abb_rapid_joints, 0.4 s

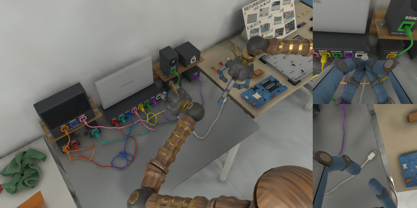R joints 60 72 -92 116 -114 83 29, 661 -237 142, 22 12 -97, -86 -44 -25, 29, tips 0 -24 163, 146 0 157, 0 24 163, -146 0 157. L joints 43 52 -97 111 2 -70 -150, 788 50 123, 83 -11 -55, 36 -65 67, 6, tips 0 13 179, 12 0 179, 1 -13 179, -13 1 179. Torso joints 352. Base. Camera 87 530 1184, 52 -30 -80, -56 -83 -5
T_ROB_R: MoveAbsJ [59.8,72.2,-92.5,116.0,-113.9,82.7,29.0], vmax, fine, tool0;
T_ROB_R: g_MoveTo 28.7;
T_ROB_R: Set_thumb [0.0,-24.1,162.8];
T_ROB_R: Set_index [146.2,0.0,157.2];
T_ROB_R: Set_middle [0.2,24.2,162.5];
T_ROB_R: Set_ring [-145.9,-0.1,157.5];
T_ROB_L: MoveAbsJ [43.0,52.5,-97.0,111.1,1.8,-70.3,-150.1], vmax, fine, tool0;
T_ROB_L: g_MoveTo 6.0;
T_ROB_L: Set_thumb [0.0,12.6,179.2];
T_ROB_L: Set_index [12.4,-0.1,179.4];
T_ROB_L: Set_middle [0.6,-13.0,179.4];
T_ROB_L: Set_ring [-13.1,0.7,179.4];
Set_torso [351.6];
Set_base [0.0,0.0,0.0];

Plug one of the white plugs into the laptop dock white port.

T_ROB_R: MoveAbsJ [50.3,72.0,-94.9,103.3,-108.8,89.1,33.9], vmax, fine, tool0;
T_ROB_R: g_MoveTo 29.0;
T_ROB_R: Set_thumb [0.0,-23.9,162.9];
T_ROB_R: Set_index [146.2,0.0,157.9];
T_ROB_R: Set_middle [0.2,24.4,162.7];
T_ROB_R: Set_ring [-145.3,-0.2,158.1];
T_ROB_L: MoveAbsJ [37.9,53.6,-97.7,103.2,-1.3,-70.8,-150.4], vmax, fine, tool0;
T_ROB_L: g_MoveTo 0.0;
T_ROB_L: Set_thumb [0.0,11.7,178.8];
T_ROB_L: Set_index [11.5,-0.1,179.0];
T_ROB_L: Set_middle [-9.4,2.0,170.4];
T_ROB_L: Set_ring [1.9,-8.2,170.4];
Set_base [0.0,-0.1,0.0];
